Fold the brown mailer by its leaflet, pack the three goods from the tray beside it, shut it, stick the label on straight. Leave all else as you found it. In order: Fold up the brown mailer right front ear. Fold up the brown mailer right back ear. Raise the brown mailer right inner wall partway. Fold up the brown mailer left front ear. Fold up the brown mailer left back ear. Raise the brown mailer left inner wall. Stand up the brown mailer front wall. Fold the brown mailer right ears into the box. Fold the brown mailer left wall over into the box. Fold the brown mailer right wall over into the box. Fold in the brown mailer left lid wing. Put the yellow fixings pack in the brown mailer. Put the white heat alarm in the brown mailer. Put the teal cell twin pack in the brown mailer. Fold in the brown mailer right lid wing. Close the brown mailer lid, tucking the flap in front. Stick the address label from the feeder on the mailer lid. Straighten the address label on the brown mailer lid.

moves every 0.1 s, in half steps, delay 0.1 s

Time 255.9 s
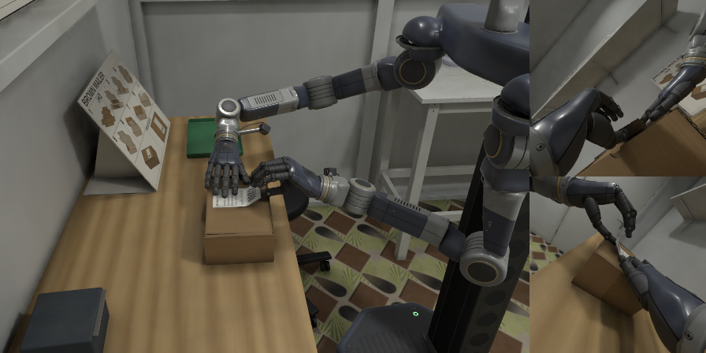C532 R478663492498591458505458409030t553604575i528644596m505655601r482645597l461623585e541626574 L496640470407534489535594497024t516477625i521438625m504438625r487437622l473435609e620668439

Rt502499500i498485514r500492508 L534488502t498490498
Rt501499500m498490510r499492508 L536488503t497488497
Rt501499500i495485514m496489511 L536490503t497487497
Rr496493508 L534488502t497485496e499496464
Rt502499500i494485515m494488511 L522490503t497485496
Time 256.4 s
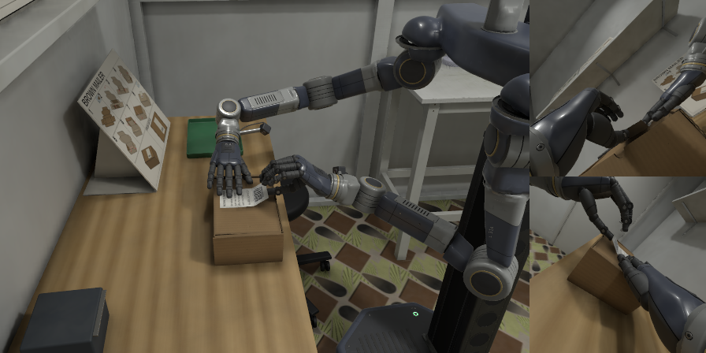C532 R479663492498591458507458409030t556604574i531644596m508654601r485644598l461623585e541626574 L502639470407534489534594497024t516477626i521438625m504438625r488437622l473435609e619668427

Rt503499500i493485515 Lt497486496
Ri493485514m494488511r497493507 Lt501500501
Ri493485514m494488511r498494506 Lt501504502
Rt499500501 Lt501505502
Ri494485513m495487512
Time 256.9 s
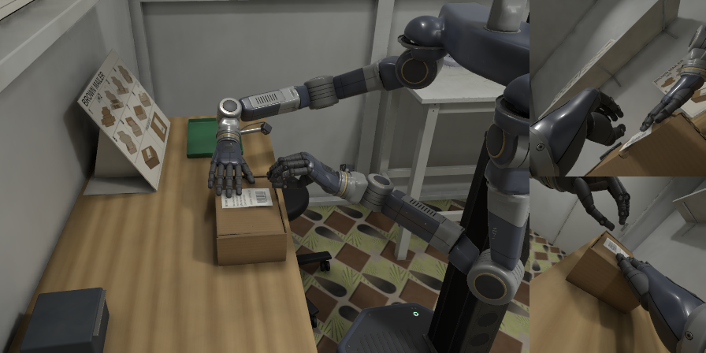C532 R480663492498591458507459409030t559603574i528643597m505653602r482644599l461623585e541626574 L506638471406534489534594497012t514465623i521438625m504438625r488437622l473435609e619667425

Rt498500501i493485513 L494504499
Rt498501501r499494505 L490506499
Rt498501500r499495505 L490506499
Rt498501500i494486512r500495505
Rt497501500m496487513
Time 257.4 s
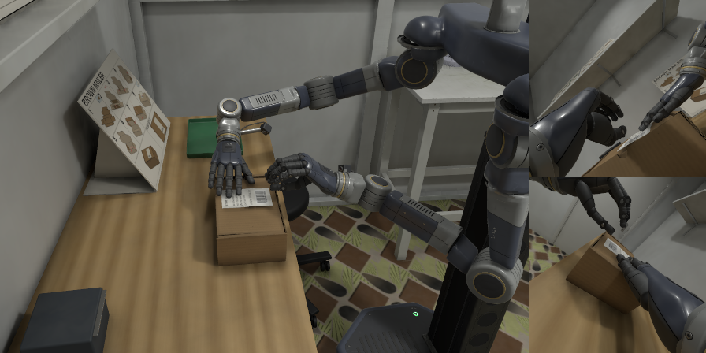C532 R480663492498591458508458409030t557603575i527643597m504653602r481644598l461623585e541626574 L504638471407534489534594497016t514469624i521438625m504438625r488437622l473435609e619667426

Rr500495505
Ri493486513
Rt499500500
Rt499500500r501496505
Rt498500500 Le505500507
Rt498501500r501496505
